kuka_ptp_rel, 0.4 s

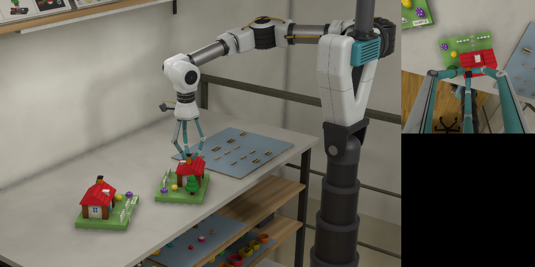R joints 89 -12 -105 64 -87 79 -9, 452 235 136, 1 -6 -100, -9 -99 6, 13, tips 0 -12 199, 11 7 200, -11 6 199. Torso joints 442. Base. Camera -882 1676 1001, 62 -69 -37, -75 -66 0

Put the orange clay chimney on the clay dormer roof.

PTP_REL {A1 -0.78, A2 -0.13, A3 -0.51, A4 -0.39, A5 -0.46, A6 -0.62, A7 -0.09}
GRIP(0.0)
